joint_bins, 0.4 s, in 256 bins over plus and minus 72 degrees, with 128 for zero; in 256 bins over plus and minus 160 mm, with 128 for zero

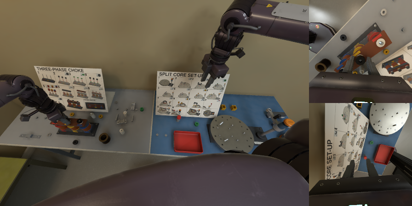R joints 136 61 -133 105 -84 19 36, 455 -355 313, 0 0 -100, -100 0 0, 33. L joints 83 56 -98 74 -75 0 45, 526 394 129, 0 0 -100, 89 45 0, 35. Torso joints 873. Base. Camera 126 -17 713, 55 -14 -82, -24 -97 0

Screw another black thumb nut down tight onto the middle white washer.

129 128 128 128 127 129 128 77 130 128 127 129 127 128 208 81 124 128 128 128
